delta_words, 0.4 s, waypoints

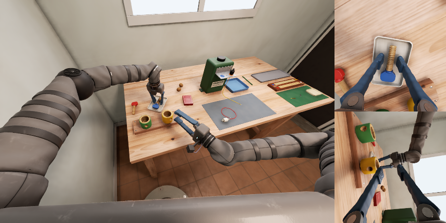R 55 442 347, -66 2 75, -1 -100 2, 40. L -65 553 568, 4 99 13, 95 0 -31, 36. Camera 573, 0 76 65, 100 0 0

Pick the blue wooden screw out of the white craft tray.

R right 0 L down 1 close 36
